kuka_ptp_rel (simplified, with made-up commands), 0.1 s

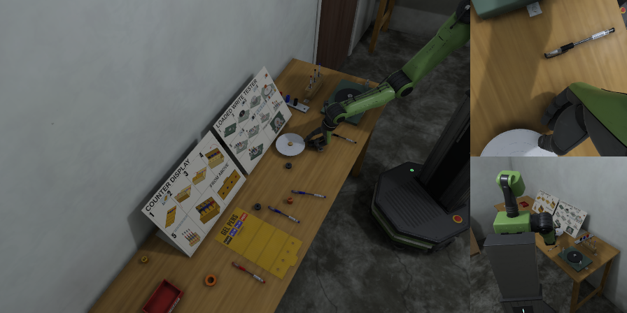R joints 29 7 57 -69 -160, 627 -285 37, 76 -32 -57, -52 22 -82, 16, tips 15 31 125, 24 62 125, 6 62 125, -10 40 66. Torso joints 820. Base. Camera 1193 549 1294, -14 -58 -80, -92 38 -11

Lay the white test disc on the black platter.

PTP_REL {A1 0.74, A2 0.08, A3 -1.24, A4 0.51, A5 -0.10}
GRIP(16.0)
